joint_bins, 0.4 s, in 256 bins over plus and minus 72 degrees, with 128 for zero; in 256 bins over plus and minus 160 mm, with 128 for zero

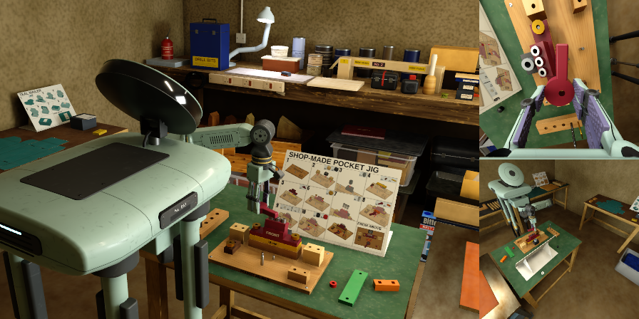R joints -53 110 62 120 59 102 28, 566 -84 1020, 0 0 -100, -97 24 0, 48. Torso joints 617. Base. Camera -629 -658 1691, 82 45 -36, 49 -87 2

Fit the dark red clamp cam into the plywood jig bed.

134 125 123 134 127 130 145 82 128 128 128 128
